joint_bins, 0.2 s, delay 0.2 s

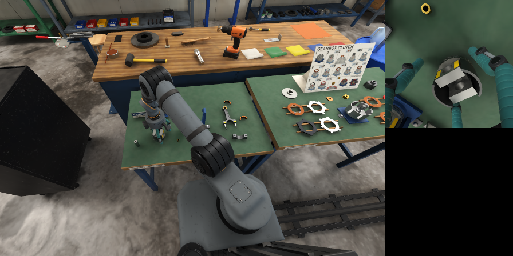R joints -30 -4 63 93 -11 28 -59, 536 290 20, 2 -2 -100, -100 3 -2, 100. Torso joints 839. Camera 10 161 860, 55 -7 -83, -12 -99 0

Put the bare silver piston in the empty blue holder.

128 128 128 128 128 128 128 203 128
